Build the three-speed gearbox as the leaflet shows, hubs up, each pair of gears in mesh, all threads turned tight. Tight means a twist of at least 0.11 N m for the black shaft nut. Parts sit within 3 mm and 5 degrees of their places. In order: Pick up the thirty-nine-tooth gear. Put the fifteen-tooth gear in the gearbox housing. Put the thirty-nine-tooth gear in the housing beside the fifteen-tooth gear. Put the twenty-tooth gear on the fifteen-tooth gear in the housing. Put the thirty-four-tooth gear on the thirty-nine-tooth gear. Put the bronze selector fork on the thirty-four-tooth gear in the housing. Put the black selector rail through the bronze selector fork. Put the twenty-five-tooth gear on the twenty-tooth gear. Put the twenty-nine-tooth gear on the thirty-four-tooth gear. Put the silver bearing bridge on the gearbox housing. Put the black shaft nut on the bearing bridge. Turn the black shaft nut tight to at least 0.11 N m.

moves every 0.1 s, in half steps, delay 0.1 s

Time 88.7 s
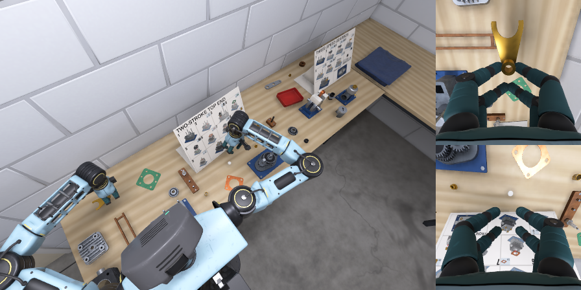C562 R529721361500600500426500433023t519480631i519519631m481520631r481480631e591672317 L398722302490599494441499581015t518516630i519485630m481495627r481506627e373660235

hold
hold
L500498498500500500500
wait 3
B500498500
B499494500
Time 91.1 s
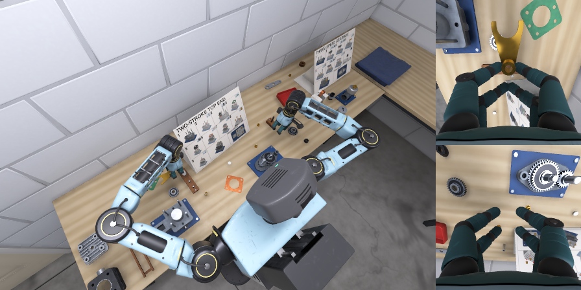C562 R598721394500600500426500432023t519480631i519519631m481520631r481480631e664672352 L468722333491599494441499581015t518516630i519485630m481495627r481506627e447660268

B486434502
B486436501
B486438501
B486441501
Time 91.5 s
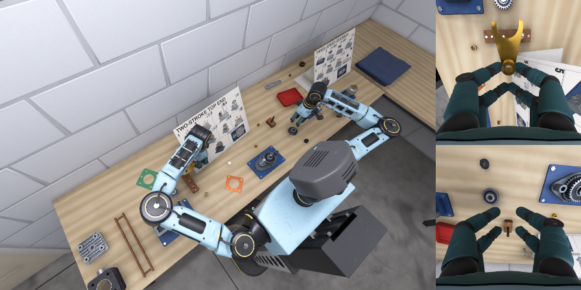C562 R624721407500600500427500432023t519480631i519519631m481520631r481480631e690672365 L494722346491599494441499581015t518516630i519485630m481495627r481506627e473660280

B487444501
B488448501
L498500496 B490452501
B491456501
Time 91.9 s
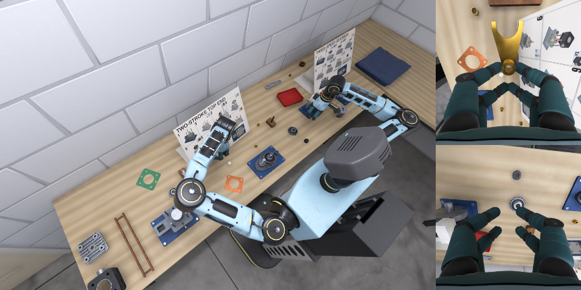C562 R646721417500600500427500432023t519480631i519519631m481520631r481480631e711672375 L516722356491599494441499581015t518516630i519485630m481495627r481506627e494660289

B491461501
B492467500
B494473500
B495479500
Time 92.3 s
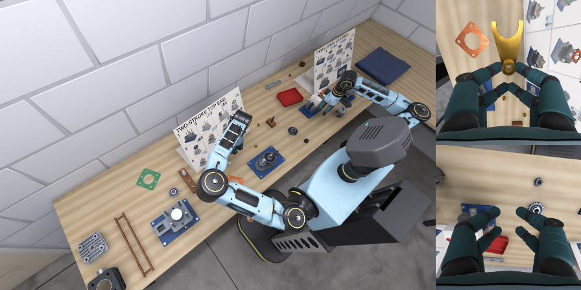C562 R661721424500600500427500432023t519480631i519519631m481520631r481480631e725672382 L531722363490599494441499581015t518516630i519485630m481495627r481506627e508660295

B496485501
B498491500
hold
hold
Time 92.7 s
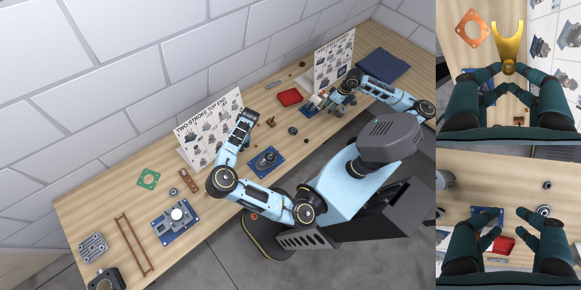C562 R666721427500600500427500432023t519480631i519519631m481520631r481480631e729672384 L536722365491599494441499580015t518516630i519485630m481495627r481506627e512660297

hold
hold
hold
L522500501
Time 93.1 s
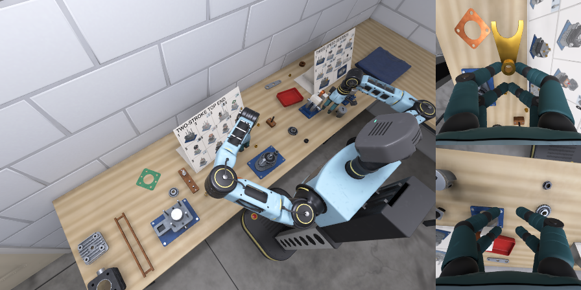C562 R666721427500600500427500432023t519480631i519519631m481520631r481480631e729672384 L536722365491599494441499580015t518516630i519485630m481495627r481506627e512660298

L544502505
L575504511
L601506516
L630506520e539492580
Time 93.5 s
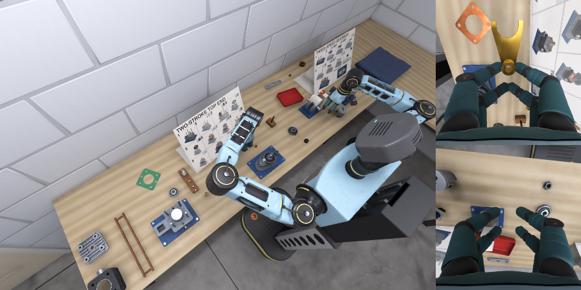C562 R666721427500600500427500432023t519480631i519519631m481520631r481480631e729672384 L544723366490599494441499580015t518516630i519485630m481495627r481506627e514660303

L650508522500502500500e552492593
L662508524e567494602
L668510523e579498605
L668512523t500488496i499522490m500510495r500490495e591504604
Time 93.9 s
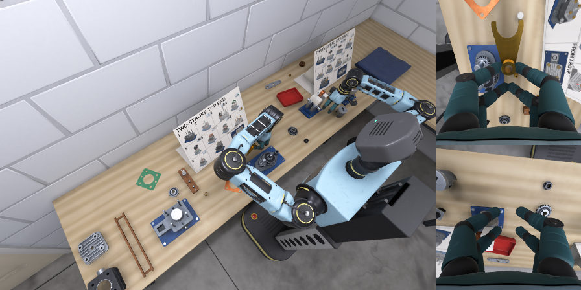C562 R666721427500600500427500432023t519480631i519519631m481520631r481480631e729672384 L567724370490599494441499581015t518516630i519485630m481495627r481506627e524658319

L664514524500500498500e598506598
L648520521e596514584
L627528516i499521490e589518568
L591536510i499520490e565524548
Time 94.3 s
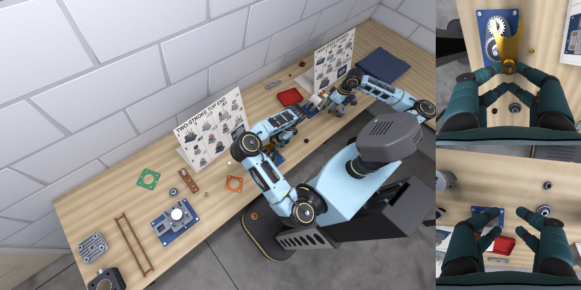C562 R666721427500600500427500432023t519480631i519519631m481520631r481480631e729672384 L592727374490599493441500581015t518516631i519485630m481494627r481506627e539660333

L559538506m500509495r500491495e544524531
L530530502t500488496i499519491e523518517
Le510510507
hold
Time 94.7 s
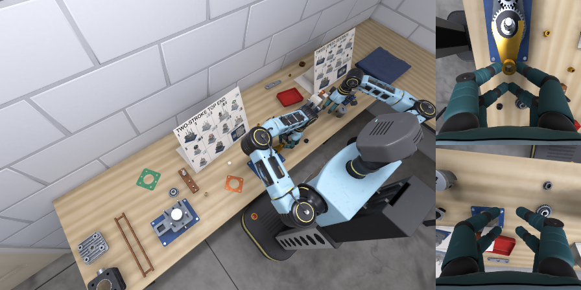C562 R666721427500600500427500432023t519480631i519519631m481520631r481480631e729672384 L602732376490599493441500581015t518517631i519485630m481494627r481506627e545663337

hold
L500498498
L500498498500502500500
hold
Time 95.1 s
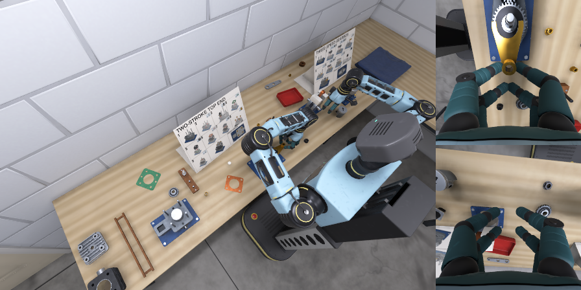C562 R666721427500600500427500432023t519480631i519519631m481520631r481480631e729672384 L602733376491599494441500581015t518517631i519485630m481494627r481506627e545663337

Li499518492m500508496r500492496
L500500498i499518492
L498514500498500502500i499518492
L498530502496500504500i499518492
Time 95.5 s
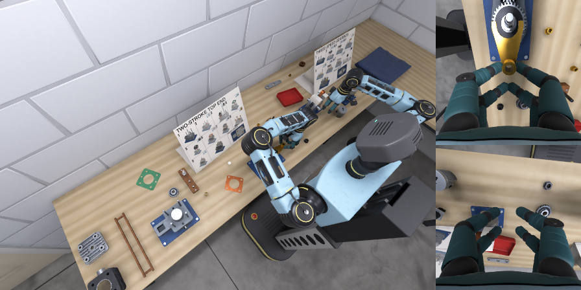C562 R666721427500600500427500432023t519480631i519519631m481520631r481480631e729672384 L602733376490599493442500581015t518517631i519485630m481494627r481506627e545663337

L498546502
L500554500498500504500
L500554498e510520507
L498548496
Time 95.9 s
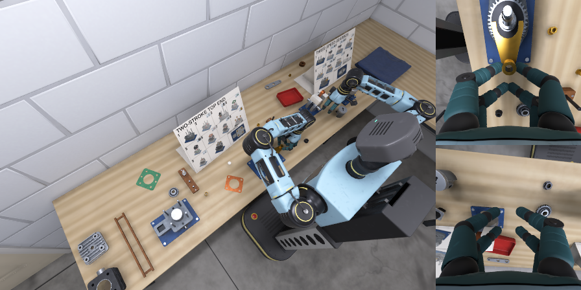C562 R666721427500600500427500432023t519480631i519519631m481520631r481480631e729672384 L602741377488599492442500581015t518517631i519485630m481494627r481506627e547667339

L496536494
L492526493
L489516489
L487510487
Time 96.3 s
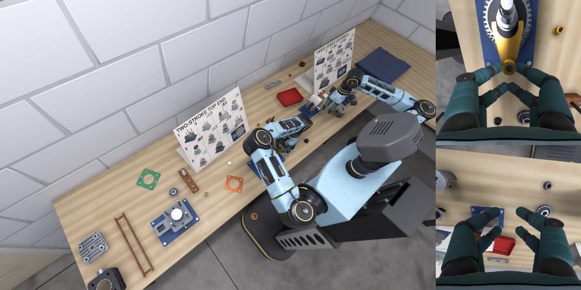C562 R666721427500600500427500432023t519480631i519519631m481520631r481480631e729672384 L601747376488599492442500581015t518517631i519485630m481494627r481506627e547669339

L487506487
L489504491
L493502492
hold
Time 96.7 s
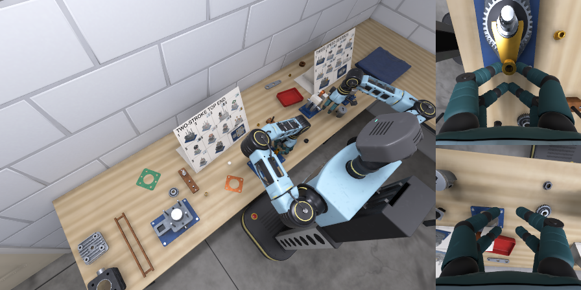C562 R666721427500600500427500432023t519480631i519519631m481520631r481480631e729672384 L599748374488599492442500581015t518517631i519485630m481494627r481506627e545669338

hold
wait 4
L498500496
hold
hold
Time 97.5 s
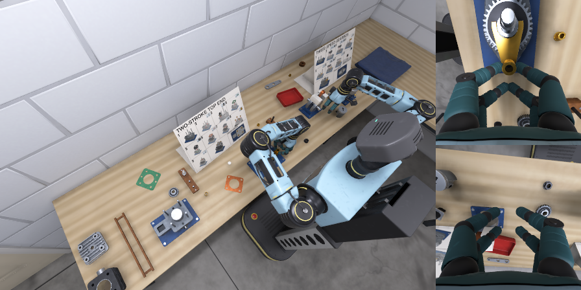C562 R666721427500600500427500432023t519480631i519519631m481520631r481480631e729672384 L599748374488599492442500581015t518517631i519485630m481494627r481506627e545669338

hold
R480500495500486500500 Lt500491497i499513495m500506497r500494497
R458502495500468500500 Lt500497499i500505498m500502499r500498499
R428506495500446500500 Lt500501500i500499500m500499500r500501500
R403508494500428500500 L498498498t500503500i500497500m500497500r500503500
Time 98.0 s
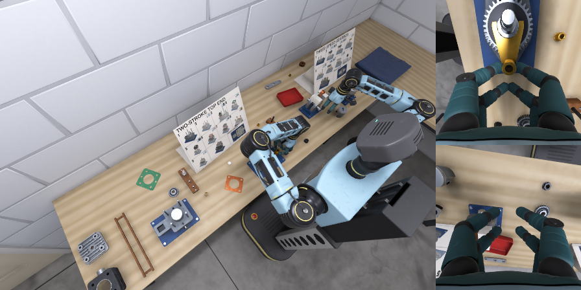C562 R662721427500600500434500425023t519480631i519519631m481520631r481480631e726672388 L599748374488599492442500581017t518517631i519484630m481494627r481506628e545669338

R379510492500410500500 L498488498t500505500i500495500m500495500r500505500
R361512491500396500500 L500476498502500496500t500502500i500499500m500494501r500506501
R349514488500386502500 L498466496509500487500t500508500i500492500m500487502r500513502
R343514488500382502500 L498460496515500477500t500515500i500484500m500477503r500523503
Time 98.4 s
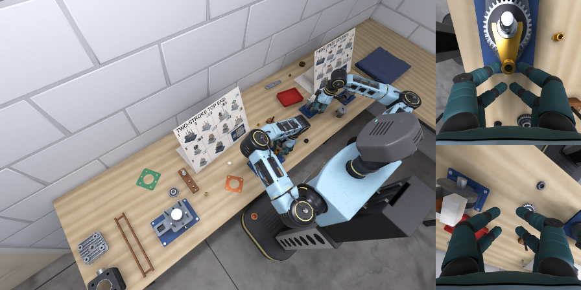C562 R643723426501600500478500403023t519480631i519519631m481520631r481480631e712674403 L599746374489599492442500581024t518521631i519481631m481489628r481511628e543668337

R339512486500380502500e365514581 L492450493515498479500m500479502r500521502
R339514486500380502500e358512567 L485440491511494485500i500489500m500484501r500516501
R343520488502382502500e355508553 L467434482505488492500
R353528489502386502500 L444430472502484496500e447458447
